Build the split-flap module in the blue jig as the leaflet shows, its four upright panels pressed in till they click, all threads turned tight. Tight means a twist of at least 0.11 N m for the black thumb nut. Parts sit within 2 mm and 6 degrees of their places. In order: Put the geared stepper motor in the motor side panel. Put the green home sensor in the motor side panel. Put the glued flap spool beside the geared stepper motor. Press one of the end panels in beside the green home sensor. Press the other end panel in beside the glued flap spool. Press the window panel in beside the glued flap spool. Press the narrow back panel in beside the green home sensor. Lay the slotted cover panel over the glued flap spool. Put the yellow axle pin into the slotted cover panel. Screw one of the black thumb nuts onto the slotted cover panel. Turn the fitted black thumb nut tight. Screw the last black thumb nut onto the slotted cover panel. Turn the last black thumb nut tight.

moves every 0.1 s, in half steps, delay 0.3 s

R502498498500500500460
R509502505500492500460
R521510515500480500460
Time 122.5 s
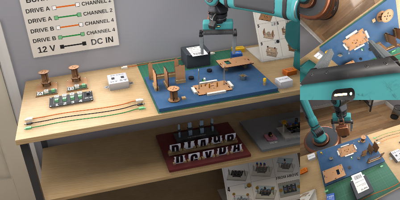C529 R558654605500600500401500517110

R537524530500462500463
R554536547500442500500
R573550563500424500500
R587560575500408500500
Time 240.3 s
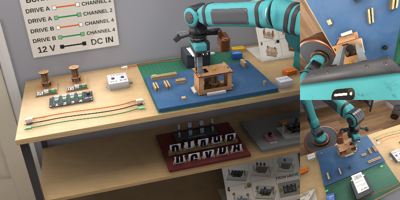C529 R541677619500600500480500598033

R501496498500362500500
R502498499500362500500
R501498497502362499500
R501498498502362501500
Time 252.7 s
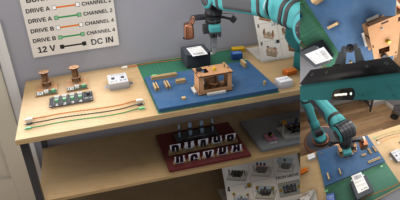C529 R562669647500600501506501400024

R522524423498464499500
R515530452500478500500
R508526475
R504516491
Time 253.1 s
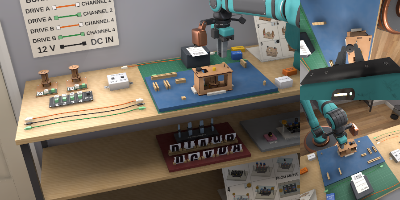C529 R567668628500600500536500407024

hold
R501500498500500500500
hold
hold
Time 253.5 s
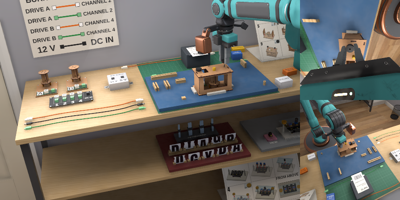C529 R569673624500600500543500410024

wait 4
R501498498
R502502496
R502504496
R502506496
R501506498
R501508498
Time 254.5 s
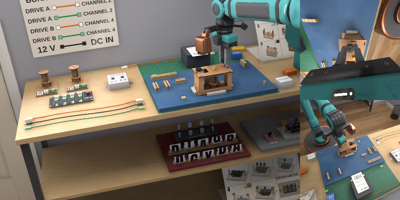C529 R568673624500600500543500410024

R501508498
R504508497
R504508497
R504506497
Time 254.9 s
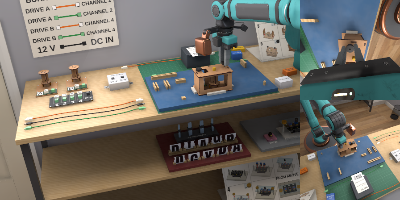C529 R568675624500600500543500410024

R501504498
hold
hold
R502500496500546500500
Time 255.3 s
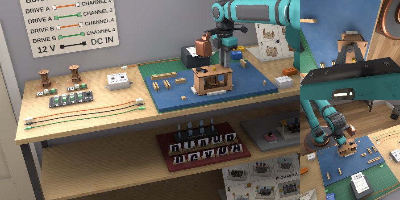C529 R569677624500600500543500410024

R502500496500590500500
R502500496500626500500
R500500498500636500500
R502500498500640500500
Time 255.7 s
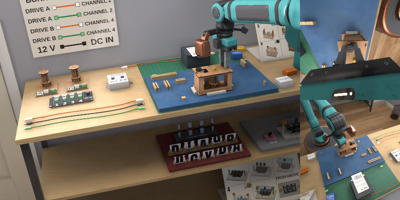C529 R569677624500600500531500405024

R502500498500642500500
R501500497500642500500
R501500497500642500500
R500500497500642500500
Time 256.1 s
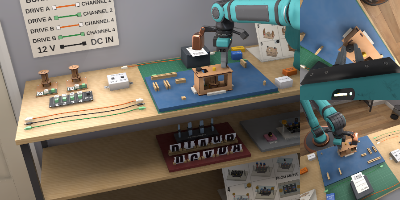C529 R569677624500600500456500410024

R501500498500642500500
R501500498500640500500
R500500498500640502500
R500500498500642502500
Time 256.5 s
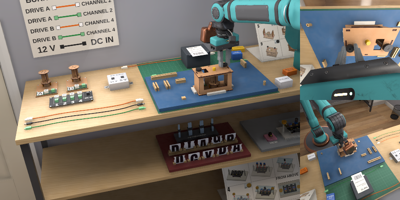C529 R569677624500600500404500471024

R502500498500642500500
R501500497500642500500
R500500497500642500500
R501500499500642500500
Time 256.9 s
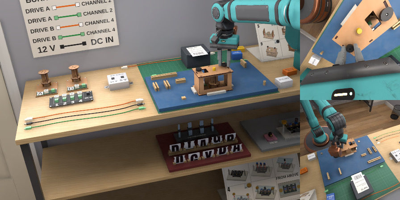C529 R569677624500600500413500549024

R501500498500640500500
R501500498500640500500
R500500498500642502500
R502500498500642502500
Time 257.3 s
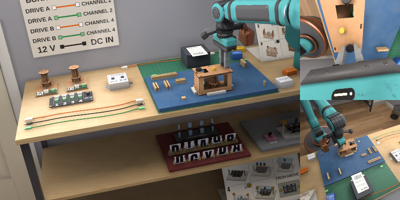C529 R569677624500600500476500597024

R501500498500630500500
R501500497500588500500
R502500499500546500500
hold
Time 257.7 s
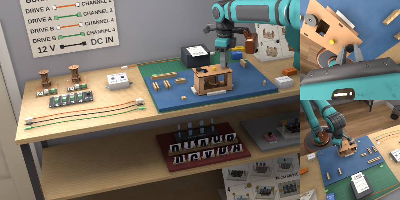C529 R569677624500600500554500584024

hold
hold
R501498498500456500510
R501496498500410500509
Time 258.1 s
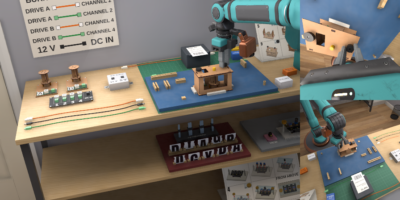C529 R569677624500600500576500565024

R500496497500376500500
R500494497500366500500
R501496497500362500500
R501496498502362499500
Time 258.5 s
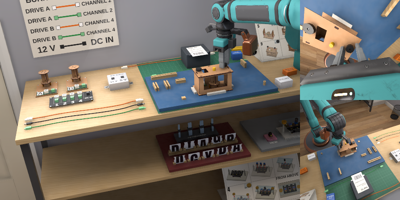C529 R569677624500600500554500584033

R502498498502362500500
R502498496502362500500
R501498496500360500500
R502496497500360500500
